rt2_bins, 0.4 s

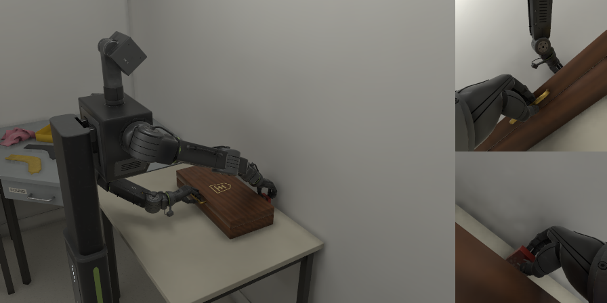R 672 -74 55, 13 0 -99, 99 -3 13, 24, tips 13 21 105, 18 58 105, 3 58 105, -11 58 102, -23 60 91. L 389 42 68, 76 -3 -65, -65 2 -76, 0, tips 13 -34 103, 17 -46 105, 3 -47 105, -11 -47 102, -24 -45 92. Base. Camera -394 -1358 1048, 50 75 -42, 84 -55 2

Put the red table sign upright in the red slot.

0 128 128 128 128 128 128 223 128 132 127 128 125 128 128 126 128 128 128 128 128 128 128 128 128 128 128 128 128 255 127 129 128 128 128 128 128 128 128 128 128 128 128 128 128 128 128 128
